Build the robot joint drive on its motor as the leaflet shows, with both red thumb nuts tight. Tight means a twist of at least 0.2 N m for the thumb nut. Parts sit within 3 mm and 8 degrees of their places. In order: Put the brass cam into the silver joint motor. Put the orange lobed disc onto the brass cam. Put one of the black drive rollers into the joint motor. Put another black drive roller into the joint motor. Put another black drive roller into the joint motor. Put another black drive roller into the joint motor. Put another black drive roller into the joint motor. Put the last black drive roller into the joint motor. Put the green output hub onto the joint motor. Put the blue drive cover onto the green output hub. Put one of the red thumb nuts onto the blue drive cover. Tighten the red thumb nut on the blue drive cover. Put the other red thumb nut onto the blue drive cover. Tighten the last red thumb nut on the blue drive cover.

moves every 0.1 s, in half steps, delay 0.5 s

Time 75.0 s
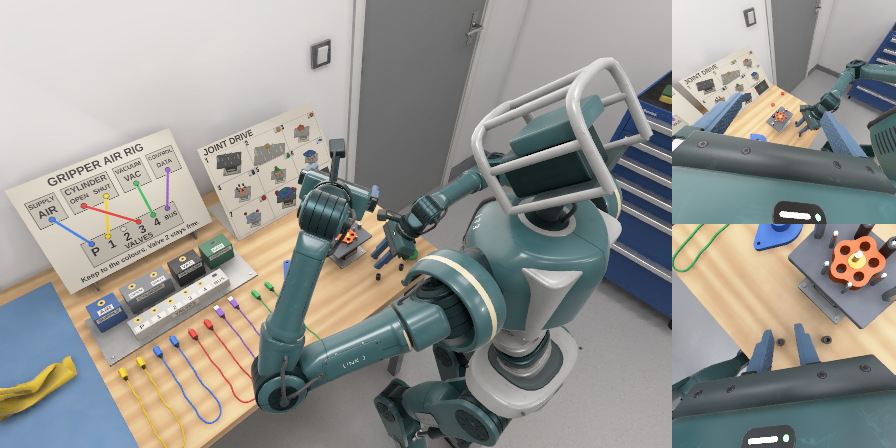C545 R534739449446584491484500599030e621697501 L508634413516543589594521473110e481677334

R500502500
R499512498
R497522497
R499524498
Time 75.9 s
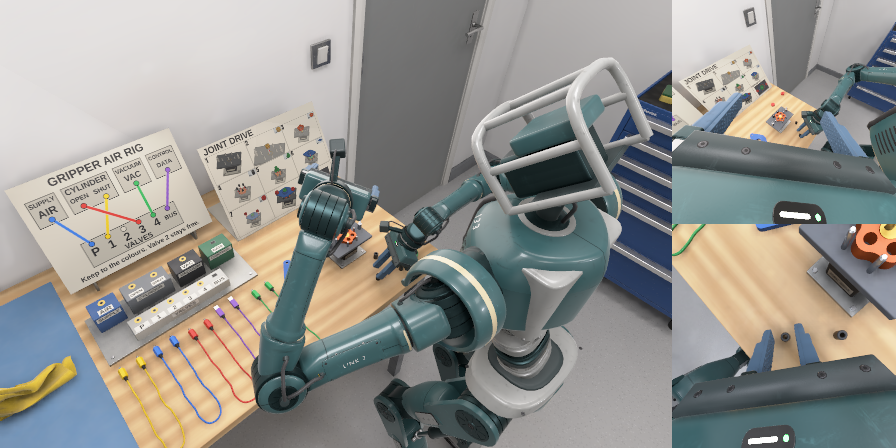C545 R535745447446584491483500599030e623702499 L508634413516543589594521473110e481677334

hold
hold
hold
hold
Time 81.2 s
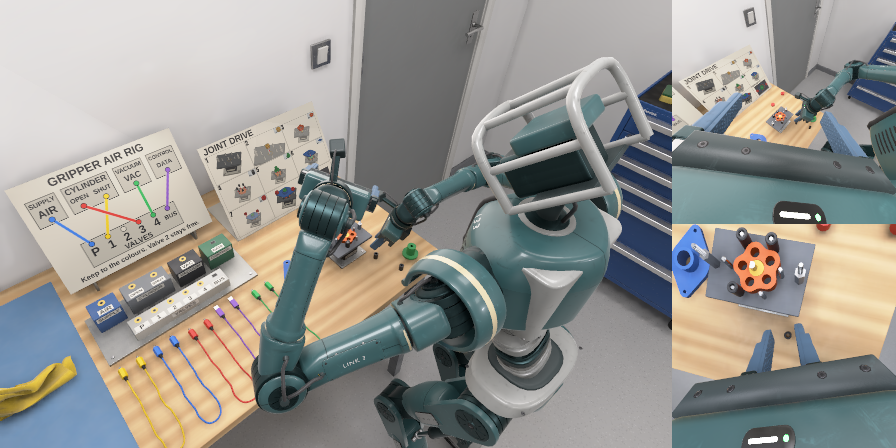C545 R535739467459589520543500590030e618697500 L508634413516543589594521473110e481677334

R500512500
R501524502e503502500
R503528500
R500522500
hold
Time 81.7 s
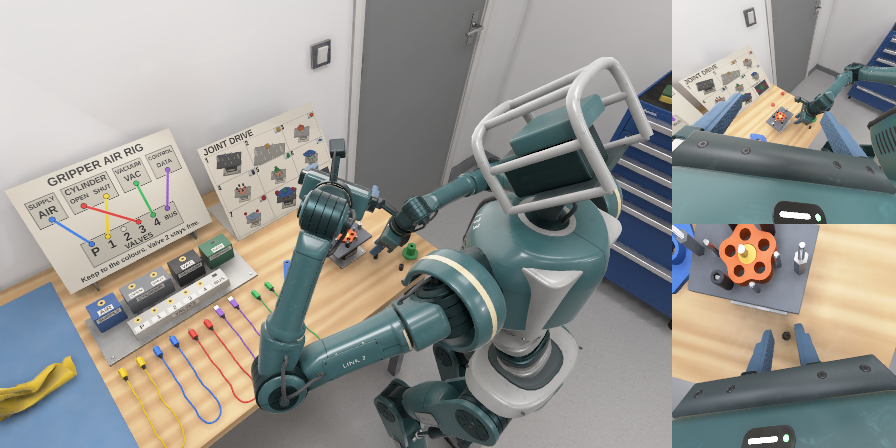C545 R535744467459589519542500591030e619700499 L508634413516543589594521473110e481677334

hold
R500500500
R500500500500500500470
hold
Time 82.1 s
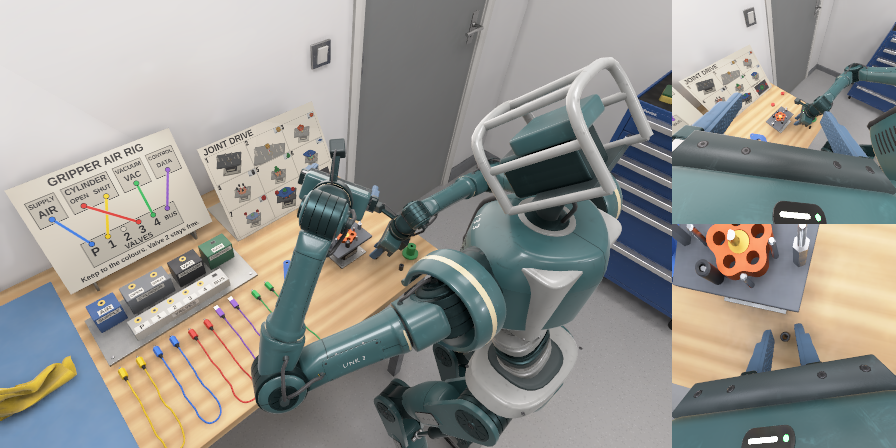C545 R535748467459589519542500591030e620700499 L508634413516543589594521473110e481677334

hold
hold
hold
hold
hold
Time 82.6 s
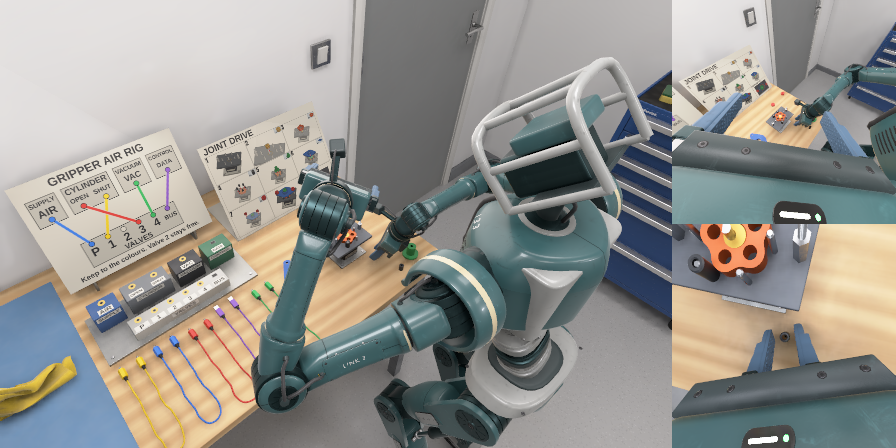C545 R535749467459589519542500591024e620701499 L508634413516543589594521473110e481677334

hold
R500480500
R497456500
R493432501
R484414503500498500500
R467414505500494500500
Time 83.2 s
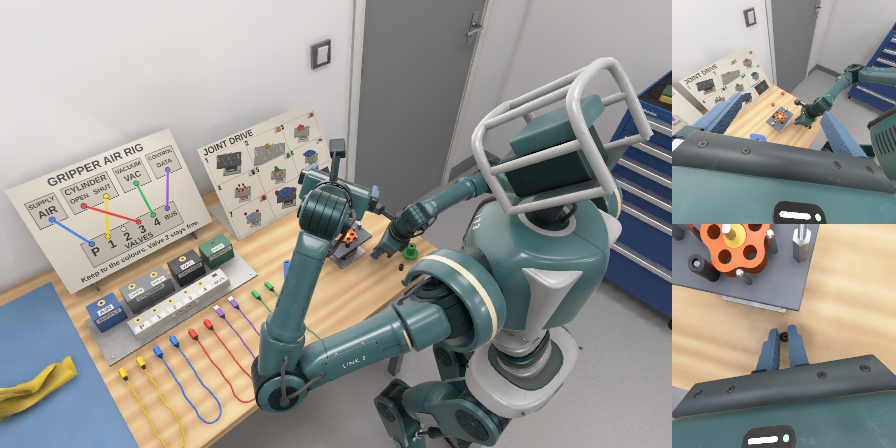C545 R535749467459589519542500591013e620701499 L508634413516543589594521473110e481677334

R449426505500492500500
R437452507500490500500
R440478507500490500500
R463500506
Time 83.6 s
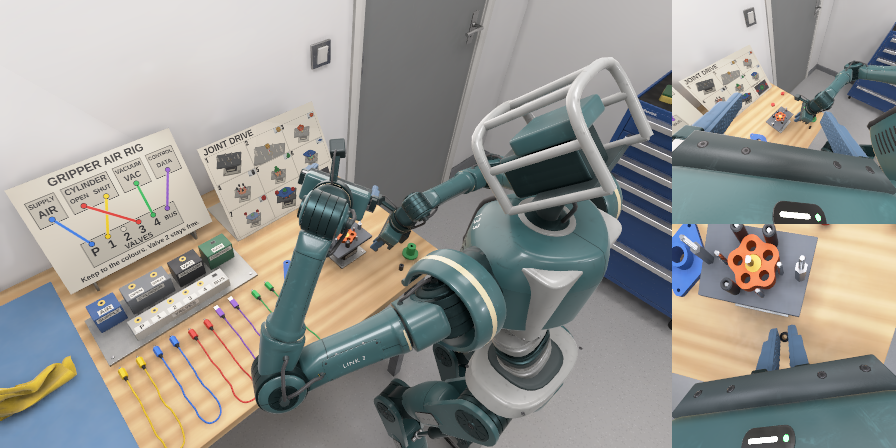C545 R534738467459589519542500591013e618698500 L508634413516543589594521473110e481677334

R489512502
R500512500
hold
R500500500500498500500
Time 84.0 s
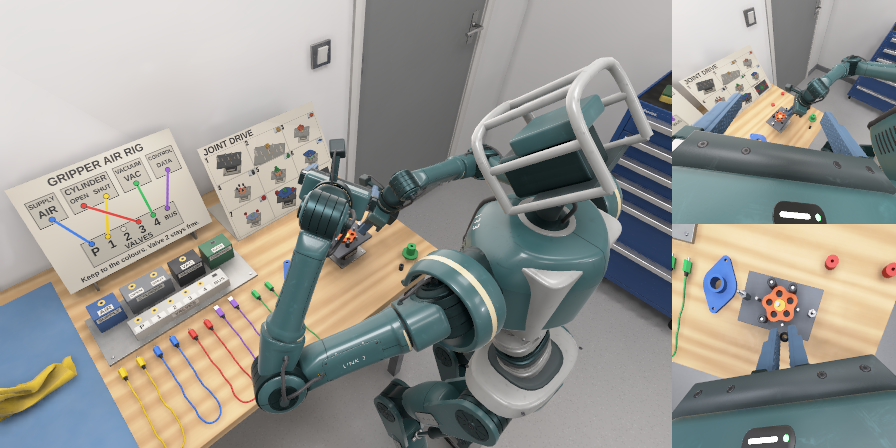C545 R525725468458589517537500593013e609689500 L508634413516543589594521473110e481677334

hold
hold
hold
R501508502
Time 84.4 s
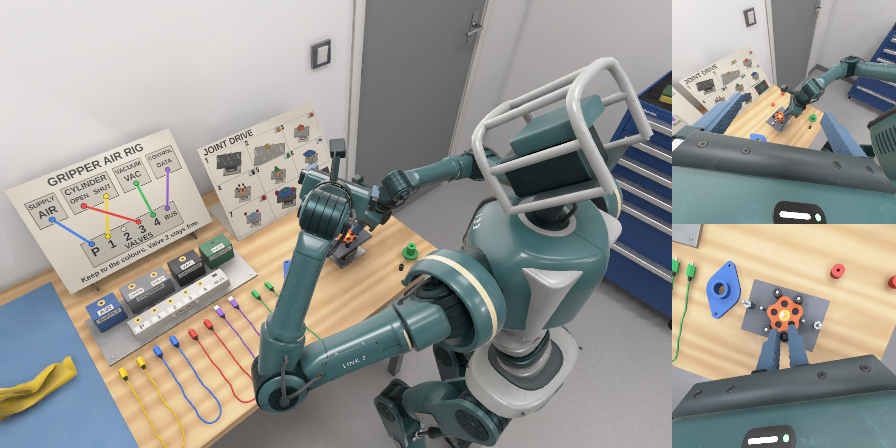C545 R520726469457589516535500594013e607689499 L508634413516543589594521473110e481677334

R501518502
R501524502
R500524500
R502524499
R502520499
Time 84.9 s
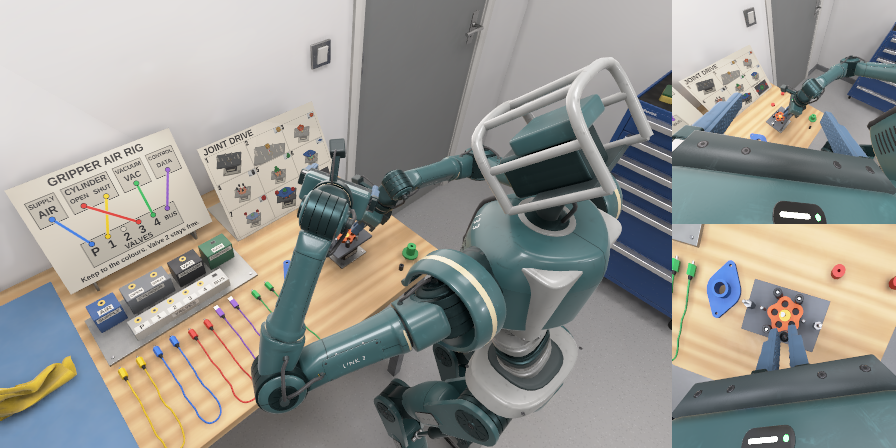C545 R520726469457589515534500594013e607689499 L508634413516543589594521473110e481677334

R500512500
hold
hold
hold
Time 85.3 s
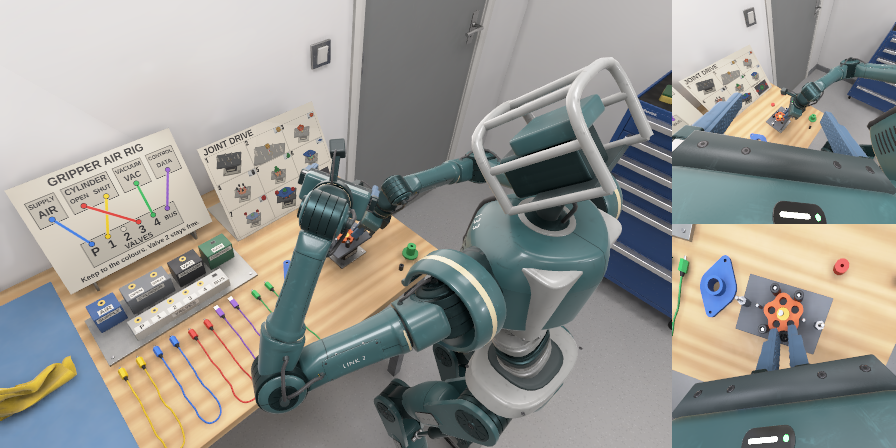C545 R520730469457589515534500594013e608691499 L508634413516543589594521473110e481677334

R500502500500500500510
R500502500500500500506
hold
hold
hold
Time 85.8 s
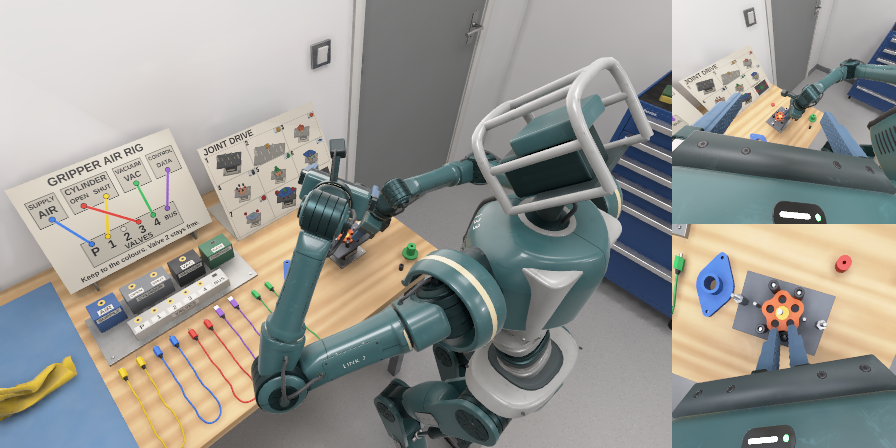C545 R520733469457589515534500594013e608693498 L508634413516543589594521473110e481677334

hold
R502478499
R506458498500496500500
R522470492500484500500
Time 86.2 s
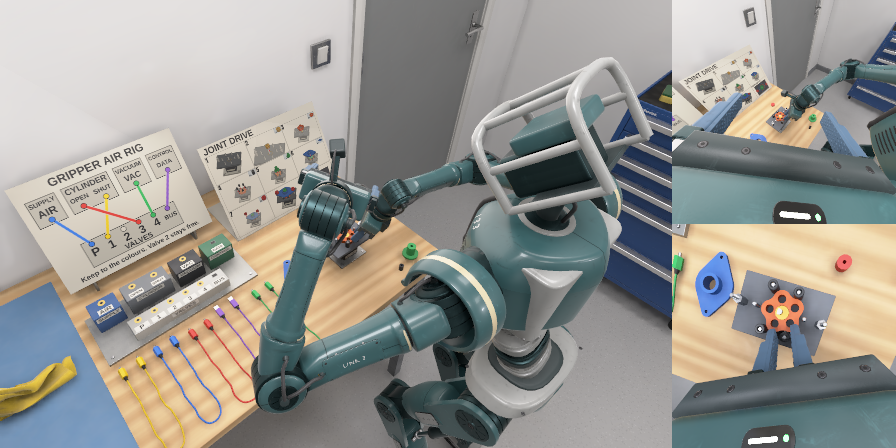C545 R520733469457589516534500594019e608693498 L508634413516543589594521473110e481677334

R538496483500470503511
R547510481500464506500
R547514481500464506500
R546518479500464503500
R547518478500464503500
